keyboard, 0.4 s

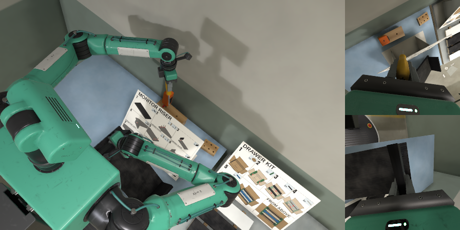R -107 1108 462, -43 82 37, -62 -57 54, 16. L 120 986 707, 12 98 -13, 24 -16 -96, 27. Base. Camera 1378, 12 86 49, 99 -14 0

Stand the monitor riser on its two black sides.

R> x16 L> d49 f79 w15 i5 e4 j4 x27
